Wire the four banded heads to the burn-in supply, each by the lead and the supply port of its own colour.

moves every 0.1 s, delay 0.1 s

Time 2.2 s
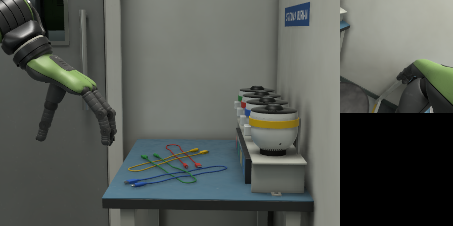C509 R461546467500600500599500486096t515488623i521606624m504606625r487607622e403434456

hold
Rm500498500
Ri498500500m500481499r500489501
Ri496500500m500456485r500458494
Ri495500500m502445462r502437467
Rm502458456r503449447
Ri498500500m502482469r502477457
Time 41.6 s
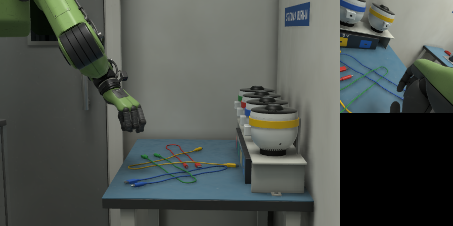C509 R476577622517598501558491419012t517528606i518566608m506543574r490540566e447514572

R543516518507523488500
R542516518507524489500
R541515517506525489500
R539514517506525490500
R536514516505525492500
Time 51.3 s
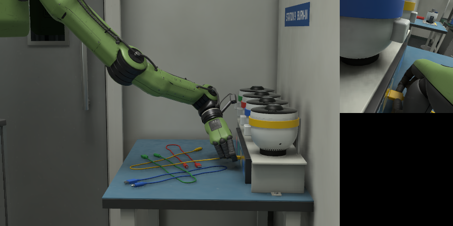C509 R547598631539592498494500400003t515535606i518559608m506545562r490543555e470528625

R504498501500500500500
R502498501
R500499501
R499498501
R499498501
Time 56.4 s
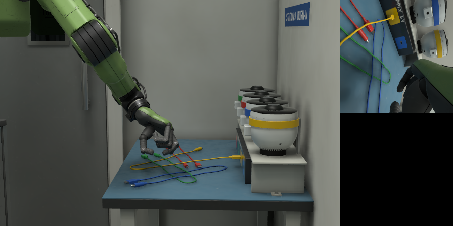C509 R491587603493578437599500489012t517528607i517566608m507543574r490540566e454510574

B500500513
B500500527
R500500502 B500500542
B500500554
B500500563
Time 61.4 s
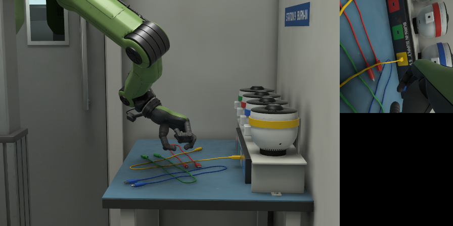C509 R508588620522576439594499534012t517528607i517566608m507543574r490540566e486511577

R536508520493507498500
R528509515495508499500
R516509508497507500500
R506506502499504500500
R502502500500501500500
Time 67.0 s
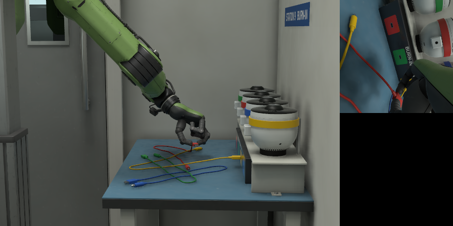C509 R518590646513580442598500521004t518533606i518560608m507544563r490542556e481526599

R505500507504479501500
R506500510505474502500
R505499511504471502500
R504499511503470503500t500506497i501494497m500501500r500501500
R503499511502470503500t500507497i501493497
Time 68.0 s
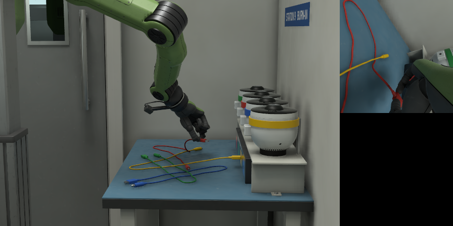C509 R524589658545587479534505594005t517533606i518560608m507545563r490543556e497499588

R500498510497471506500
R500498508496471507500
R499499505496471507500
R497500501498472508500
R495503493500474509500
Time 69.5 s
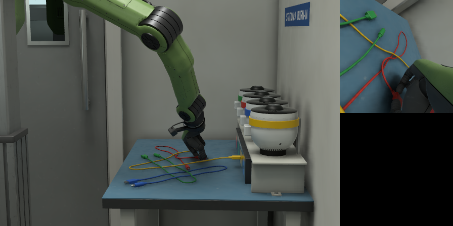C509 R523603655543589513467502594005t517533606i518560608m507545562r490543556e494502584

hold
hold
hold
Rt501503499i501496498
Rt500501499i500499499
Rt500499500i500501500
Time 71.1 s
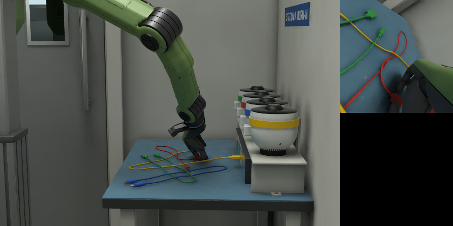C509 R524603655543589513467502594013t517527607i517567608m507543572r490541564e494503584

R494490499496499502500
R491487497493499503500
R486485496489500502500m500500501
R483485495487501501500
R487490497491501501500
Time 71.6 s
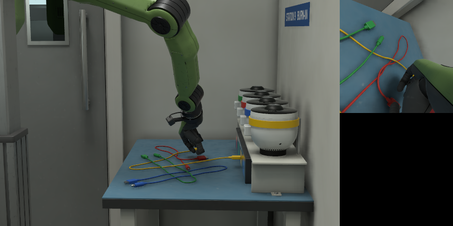C509 R520598653540592504466511593013t517527607i517567608m507543574r490541566e500491588

hold
R499499499499500500500
hold
hold
R500499502500507500500t500501500i500499500
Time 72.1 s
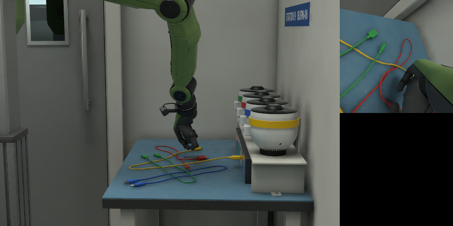C509 R516595652540592496466519592013t517527607i517567608m507543574r490541566e503484593

R501498503501514501500
R501498503502521501500
R502497503504527501500
R502496504506530501500
R502495504507530502500
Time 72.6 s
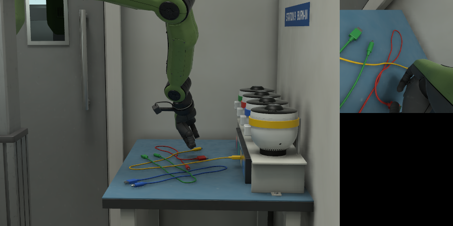C509 R517594653536593487495516599012t518528607i517566608m507543574r490541566e503485593

R501495503508530502500
R501496502509529502500
R501496502510529501500
R502495501510529501500
R501495502511528501500
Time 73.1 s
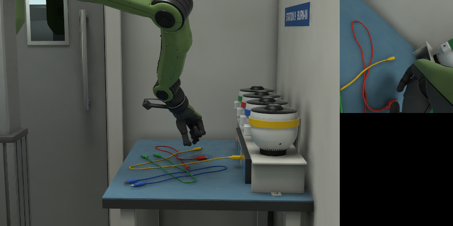C509 R517592654524596485548502588012t518528607i517566608m507543574r490541566e500490590

R501495502512528502500
R500496501512528502500
R501496501512528501500
R501497501513528501500
R500497501513527501500
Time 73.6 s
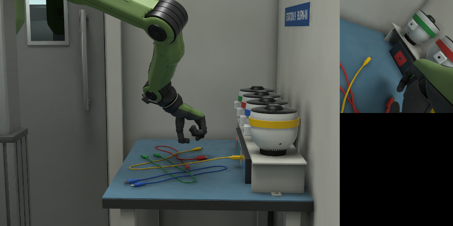C509 R517590655515599496586489550012t518528607i517566608m507543574r490541566e497498586

R500498501513527501500
R500498500513528501500
R499499500513528500500
R499499500513527500500
R499500499513527500500
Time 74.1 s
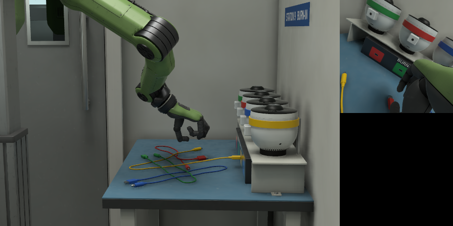C509 R517589656516598513599485498012t518528607i517566608m507543574r490541566e490510585

R499502499513528500500
R499504499512528499500
R498505499511528499500
R497506498511528499500
R497507498510528498500
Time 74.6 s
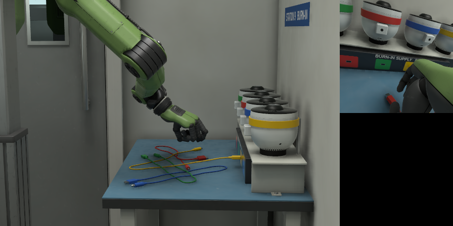C509 R517590656526593525584491446012t518528607i517566608m507543574r490541566e483521589

R498506498508526498500
R498505499506522498500
R498505499505518498500
R498504500504514498500
R499501500502508499500
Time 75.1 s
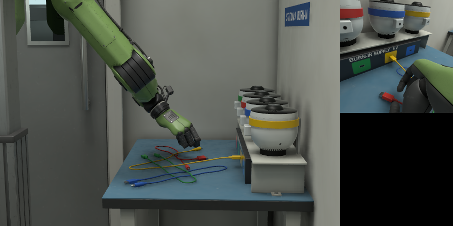C509 R516594655541588523552499414012t518528607i517566608m507543574r490541566e476530597

hold
R500500500
hold
R501501500
R506507498
R512514496
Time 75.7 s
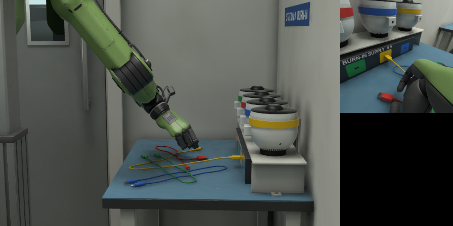C509 R516594655543588522545500411012t518528607i517566608m507543574r490541566e475531598

R514518495500500501500
R513518495499500501500
R508516497499500502500
R503512500499500502500
R500508501
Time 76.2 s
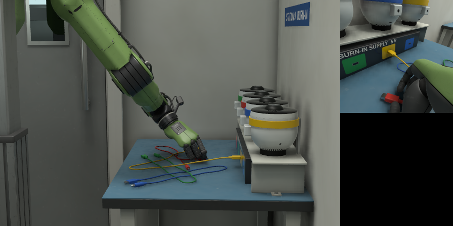C509 R522603653541589521545500411012t518528607i517566608m507543574r490541566e474532600

R500504500499500501500
hold
hold
Rt499504500i500495500
R500503499
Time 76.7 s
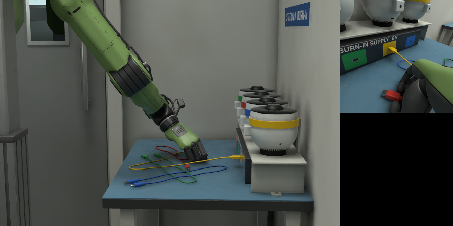C509 R522604653540590520545500411012t518528606i518566607m507543574r490541566e473533602

hold
Ri500496501
Rt499502501i500496501
Rt499502501i500496501
Rt499501499i500499499m500500499
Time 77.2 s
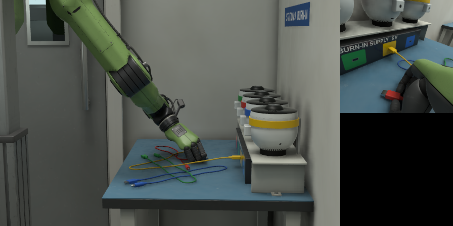C509 R522604653540590520545500411006t518531606i518561608m507543574r490541566e473533602

Rt500505497i501495497m500500497r500500498
Rt500509495i502492495r500500497
Rt500510496i502490496m500500497
R501500499m500500497r500500497
R501498499501500499500m500500497r500500497
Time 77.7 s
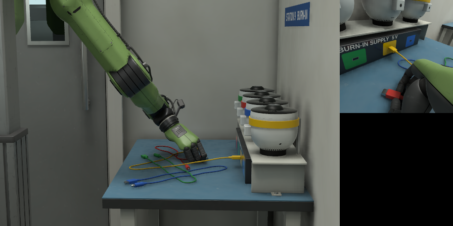C509 R522605653540590520545500411004t519533605i519559606m507543571r490541563e473533602

R501494499501500498500m500500497
R501489499501500497500t500508496i501492496m500500497r500500497
R500484499501500496500t500504498i500495498m500500497
R499481500502499496500t500503498i500496499m500500497r500501497
R500481500502499496500m500500497
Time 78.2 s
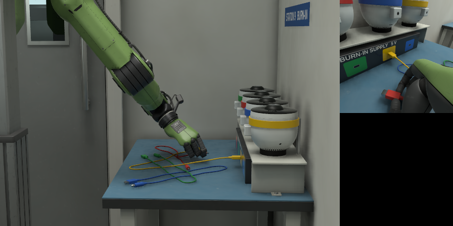C509 R522599653544587522546500411004t518533606i518559607m507543566r490541559e475532600

R500483500502500496500m500501498r500501498
R500485500501500497500i501496498m500501498r500501499
R500489500501500497500
R500493500
hold
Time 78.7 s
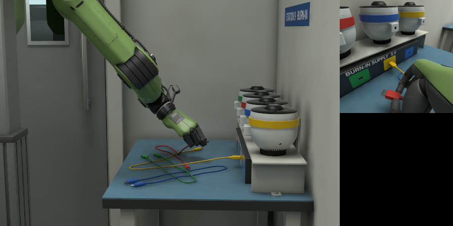C509 R523592653548584525546500411004t518533606i518560607m507544563r490542556e478528596

hold
R500500500
hold
B504500499
B516500496
B531500491
B545499487
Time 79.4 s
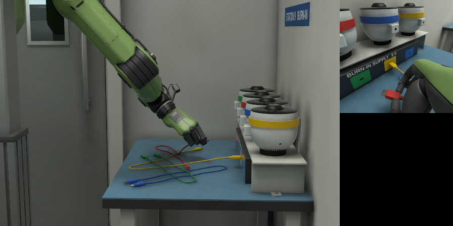C509 R523591654549584525546500411004t518533606i518560607m507544563r490542556e479528598

B553499484
B555499485
B550499487
B540500489
B525500493
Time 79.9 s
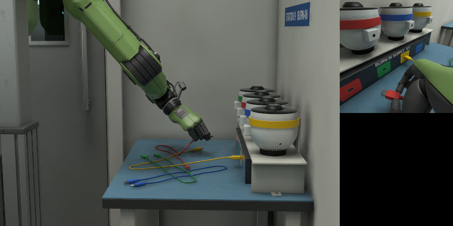C509 R528591674550584522541500409004t518533606i518560607m507544563r490542556e480528619

hold
hold
hold
hold
hold
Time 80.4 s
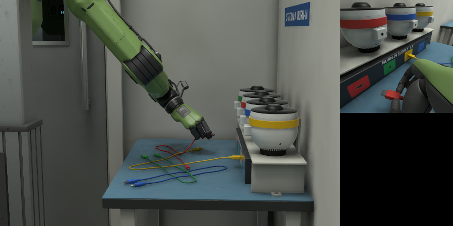C509 R529591677550584522540500408004t518533606i518560607m507544563r490542556e481528624

hold
hold
hold
R508496504499504499500
R516494509499508498500
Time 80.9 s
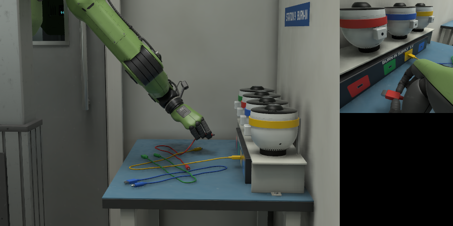C509 R529591678550584522540500408004t518533606i518560607m507544563r490542556e481528624

R521499513499514499500
R522506512499518501500
R518511510499519503500i501495497m500501500r500501499
R513512506499518504500t500504498i501494497
R509511504500516503500t500506497i501493496
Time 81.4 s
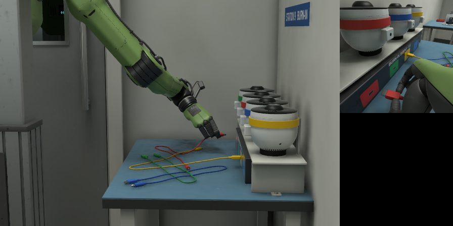C509 R539593683553584506515498401004t518533606i519560607m507544563r490543556e480531643

R507510502501512502500t500507497i501492496
R506509500501508501500t500506498i501493497
R506507499501505501500t500503498i501496498
R504504500501503501500
Rt500503498
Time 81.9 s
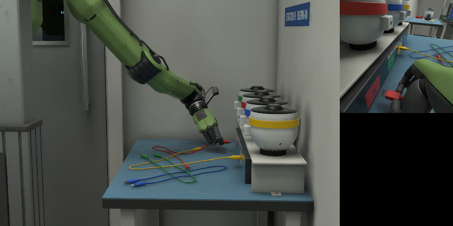C509 R543598683550587496494499400005t518533606i518559607m507545563r490543555e479530658

hold
hold
R501500499
R503501499
R507500499500500501500
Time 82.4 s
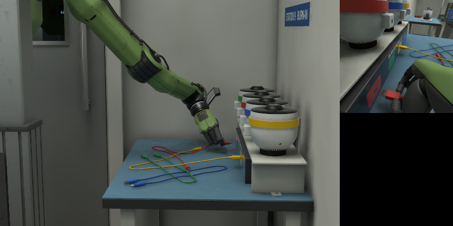C509 R544599683549587496493499400005t518533606i519560607m507545563r490543555e479529659

R509499499500500502500
R508499499
R506499500
R504499500500500501500
R503499500
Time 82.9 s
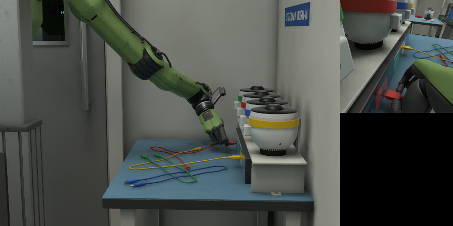C509 R547599683548588496493499400005t517533606i519560607m507545563r490543555e481527662

R503500500t501504498i501494498
Rt501505497i501493497
Rt501506497
Rt501507497i501491496
Rt502509496i502490495
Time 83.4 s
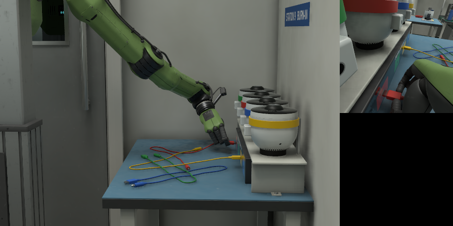C509 R548599683547588496493499400004t517533606i518560607m507545563r490543555e481527663

R500500500
R498500500
R497501500
R497500500t501507496i501492496
R494500500499500500500t500504498i501495498
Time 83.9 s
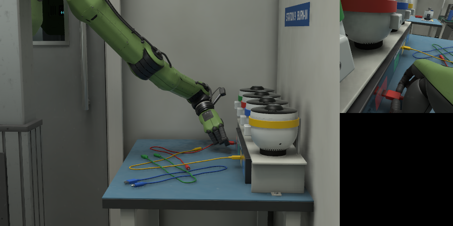C509 R547599683547588496493499400004t518533606i519559607m507545563r490543555e481527662

R492500500t500503499i501496499
R494500500
Rt500503498i500496498
hold
hold
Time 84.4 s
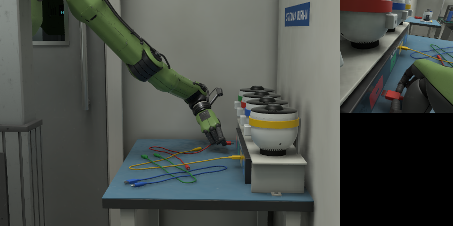C509 R545599683547588495493498400005t518533606i518559607m507545563r490543555e480528661

R503501499
R506502498501500500500
R507501499
R506500500
R505499500
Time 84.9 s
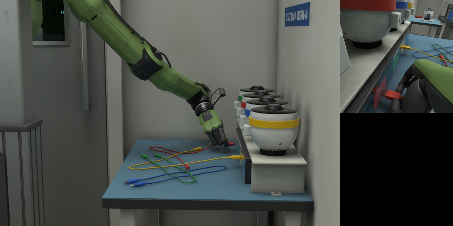C509 R547599683547588496493499400005t518533606i518559607m507545563r490543555e481527662

R503499500500500501500
R503499500t501504498i501494497
Rt501505498i501493497
Rt501506497i501492496
Rt502507497i502491496
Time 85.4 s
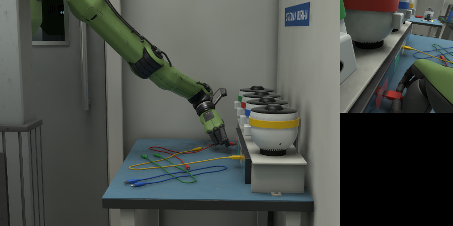C509 R548599683546589496493499400004t517533606i518560607m507545563r490543555e481527664

R502500500t502509496i502490495
R500500500
R498500500
R497501500500500500500t502510495
R497500500t501509496i501491497
R494500501500500500500t500505497i501494498
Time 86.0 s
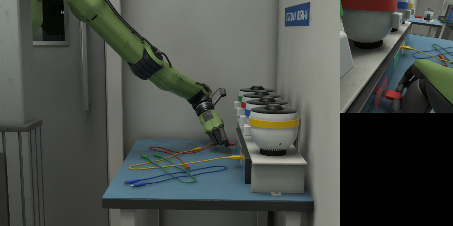C509 R547599683547588496493499400004t518533606i518559607m507545563r490543555e481527663

R492499501499500499500t500504498i501495499
hold
R498500500500500500500i501495498
hold
R500500500
R500499500
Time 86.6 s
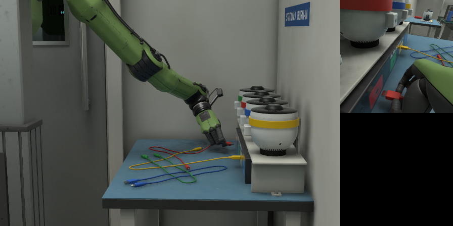C509 R545599683547588495493498400005t518533606i519559608m507545563r490543555e480528661

R501497502501500499500
R502495503501500498500
R504496502501500499500
R505498500
R505500500500500501500
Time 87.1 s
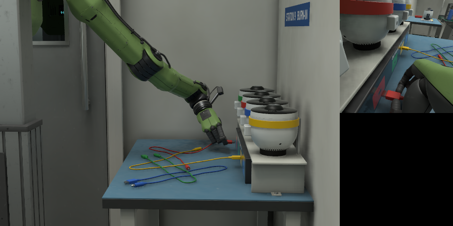C509 R546598684548587496493499400005t518533606i519559608m507545563r490543555e480528661

R505500500
R504499500500500501500
R503499500
Rt502505498i501494497
R503500500t502506497i501493496
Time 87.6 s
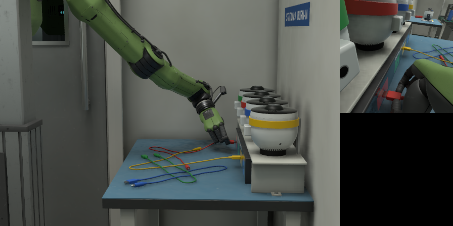C509 R548598684547588496493499400004t517533606i518560608m507545563r490543555e481527663

Rt502507497i501492496
Rt502509496i501491495
R502500500t503512494i503488493r500500501
R502501499t504520489i504481488m500500501r500499501
Rt505524485i505478484
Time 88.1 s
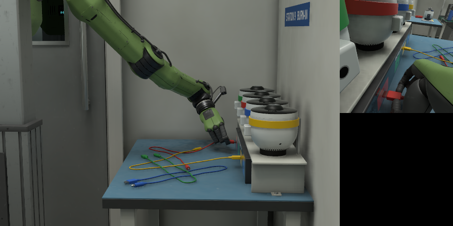C509 R548598683547588496493499400004t517533606i520559607m507545563r490543556e481527663

Rt504525484i503477484
Rm500500499r500501500
R502501499
hold
R504500500500500501500
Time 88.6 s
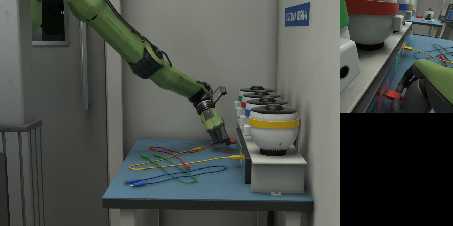C509 R548598683547588496493499400004t517534606i518559608m507545563r490543556e481527663

R505500500
R507500500501500501500
R508499500501499501500
R510499500
R510499500501499501500
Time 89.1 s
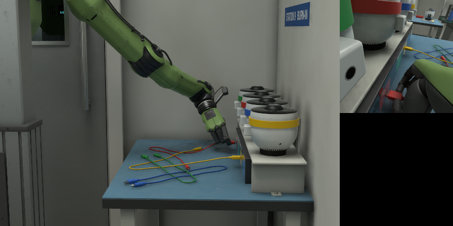C509 R549598683546589497494499400003t515534606i518560608m507545563r490544556e482526665

hold
hold
hold
hold
Rt507521487i505477484r500500499
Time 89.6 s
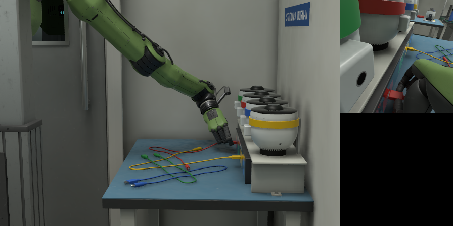C509 R550598683545589497494499400003t514535605i518560608m507545563r490544556e482525665

R502499502500500500500t507518490i504480487
R501499502t507516492i504482489
R501499502t505511494i502487492
Rt501504498i500495498
Rt499500500i500501500
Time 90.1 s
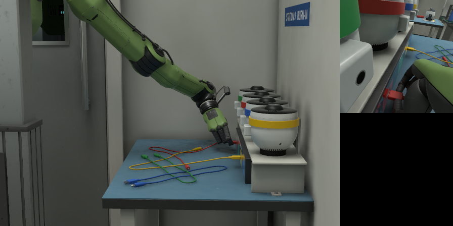C509 R550598683545589497494499400003t515534606i518560608m507545563r490543555e482525665

R501499501t499498500i500502500
Rt500496501i500503500
Rt500495500i500503500
Rt500497500i500503500
Rt500499499
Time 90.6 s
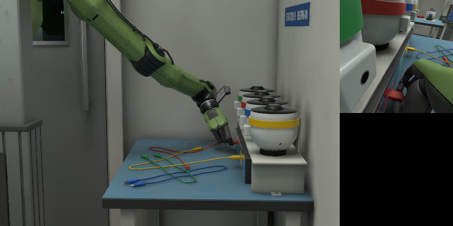C509 R551598683545589497494499400010t514530606i518564609m507545563r490543555e482525665

R498500500t502500500m500499505r500498505
R492500500498500500500t503500500i500500499m500498507r500497506
R486500499497500500500m500499508r500498507
R487500500m500500506r500499505
R493500500m500500505r500500504
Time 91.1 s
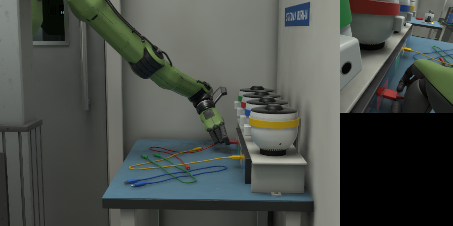C509 R547598683545589495494497400010t516529606i518565608m507543570r490541562e481526663

R497500500
R499501500r500500502
Rt501499500
Rt501504500i500496500
R500499500i500495500
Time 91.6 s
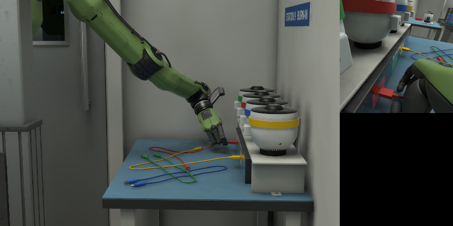C509 R546598683545589494494497400011t517529606i518565608m507543574r490540566e481527662

hold
Rt500502500i501495500
Rt500502500i501495500
Ri501495500
Rt500502500i500495500
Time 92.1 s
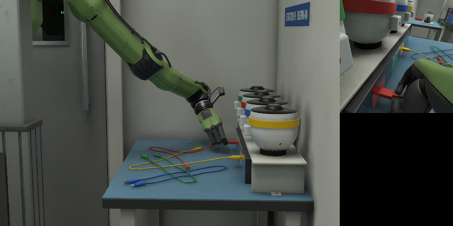C509 R546598683545589494494497400001t518534606i519557608m507543574r490540566e481527662

Rt500503500i500495500
Rt500503500i500498500
Rt500503500i500501499
Rt500501499i501496498
Rt501506497i502492496m500500497r500500497
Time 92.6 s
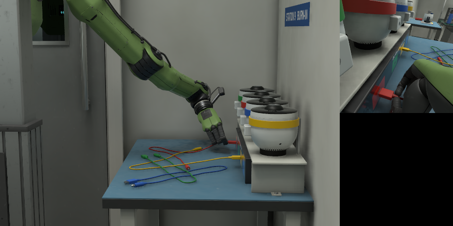C509 R546598683545589494494497400000t518537607i519555608m507543574r490540566e481527662

Rt501510494i502488493
Rt501511494i502488493m500500497r500500497
Rm500500497r500500497
R502499501m500500497r500500497
R503499501m500500497r500500497
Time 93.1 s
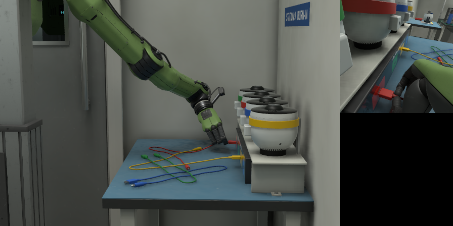C509 R546598683545589494494497400000t518538606i519553607m507543570r490541562e481527662

R505499501m500500497r500500497
R507498501501500501500
R508498501m500500497r500501497
R509499500
hold
